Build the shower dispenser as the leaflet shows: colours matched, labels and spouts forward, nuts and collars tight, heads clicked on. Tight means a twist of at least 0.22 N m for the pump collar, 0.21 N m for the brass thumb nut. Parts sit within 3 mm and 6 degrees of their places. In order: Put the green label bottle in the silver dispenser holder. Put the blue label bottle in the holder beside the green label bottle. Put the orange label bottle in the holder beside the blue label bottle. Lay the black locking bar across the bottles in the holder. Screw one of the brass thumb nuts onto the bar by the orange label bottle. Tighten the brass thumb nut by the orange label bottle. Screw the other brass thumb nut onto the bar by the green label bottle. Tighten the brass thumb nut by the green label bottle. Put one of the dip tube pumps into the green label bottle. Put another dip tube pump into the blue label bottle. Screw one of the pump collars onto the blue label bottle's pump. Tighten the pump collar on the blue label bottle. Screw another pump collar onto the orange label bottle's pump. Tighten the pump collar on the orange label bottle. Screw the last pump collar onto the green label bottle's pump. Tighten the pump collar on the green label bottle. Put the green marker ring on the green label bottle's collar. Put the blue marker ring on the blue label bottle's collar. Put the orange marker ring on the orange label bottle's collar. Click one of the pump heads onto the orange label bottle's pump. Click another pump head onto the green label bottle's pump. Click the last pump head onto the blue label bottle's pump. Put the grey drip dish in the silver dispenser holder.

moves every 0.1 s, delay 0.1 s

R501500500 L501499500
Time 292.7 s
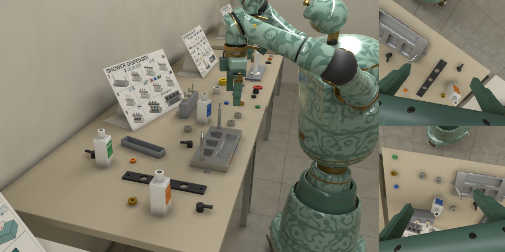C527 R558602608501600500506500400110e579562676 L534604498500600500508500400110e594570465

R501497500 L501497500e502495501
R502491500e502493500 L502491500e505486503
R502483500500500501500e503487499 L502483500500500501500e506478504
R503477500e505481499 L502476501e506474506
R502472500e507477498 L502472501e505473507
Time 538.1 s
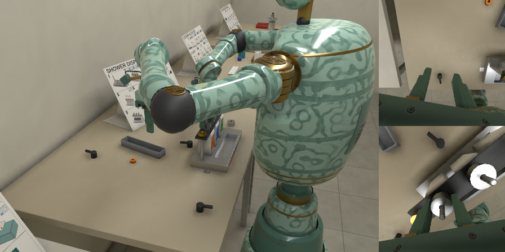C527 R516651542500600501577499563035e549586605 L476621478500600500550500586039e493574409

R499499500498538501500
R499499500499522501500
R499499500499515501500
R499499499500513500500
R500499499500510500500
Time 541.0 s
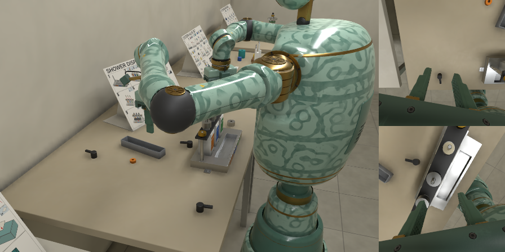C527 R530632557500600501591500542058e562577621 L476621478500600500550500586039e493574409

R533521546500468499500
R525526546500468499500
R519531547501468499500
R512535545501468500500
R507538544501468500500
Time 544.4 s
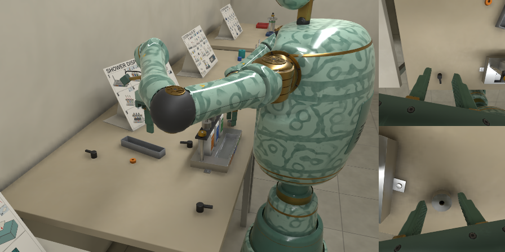C527 R549683615500600501477499597058e604589640 L476621478500600500550500586039e493574409

R500505500
R500505500
R500504500
hold
hold
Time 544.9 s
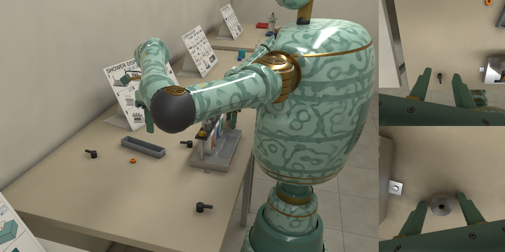C527 R549686615500600501477499597058e604590640 L476621478500600500550500586039e493574409

hold
R501500500499500500460
R501500500499500500460
R500499500500500500460
R500499500500500500490
R500499500500500500490
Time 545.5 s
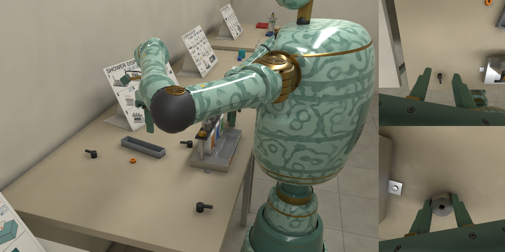C527 R549686615500600500477500597035e604591640 L476621478500600500550500586039e493574409

R500500500500500500490
hold
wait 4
R501486498500499500500
R501472496501497500500e504483503
R502462487501494500500e505478504
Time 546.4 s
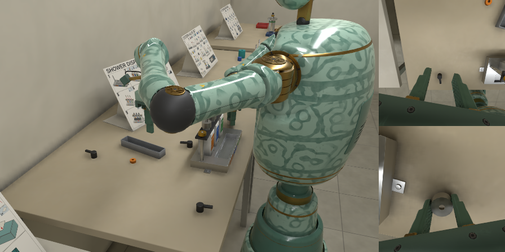C527 R549682615500600500476500597035e604590640 L476621478500600500550500586039e493574409

R503457476500491500500e501479502
R504458467500489499500
R503461461500487499500
R498464459500486499500
R492463459499486499500
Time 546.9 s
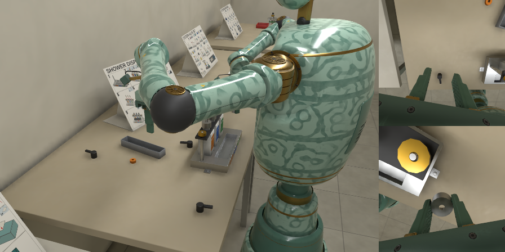C527 R550661599500600501458499591035e603579641 L476621478500600500550500586039e493574409

R483463463499487499500
R475462468500487499500
R468464473500487500500
R465467478499489500500
R470476484499492500500
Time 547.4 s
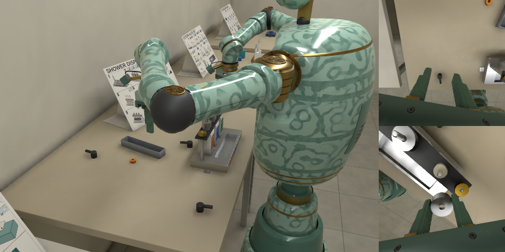C527 R537641582500600501437499578035e585569636 L476621478500600500550500586039e493574409

R477486489500495500500
R486494493500497501500
R493498496500498501500
R497500498
hold
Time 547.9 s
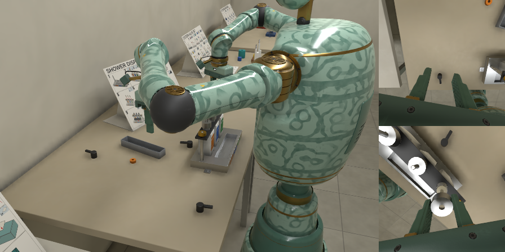C527 R528636578500600501432500573035e575565630 L476621478500600500550500586039e493574409

hold
hold
hold
hold
R501500500
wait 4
R500502501
R500504501
R500504500
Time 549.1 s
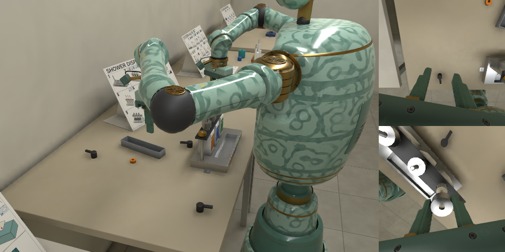C527 R528637578500600501432500573035e575565630 L476621478500600500550500586039e493574409

R500504499
R500505500
R501506500
R501505500
R500505500
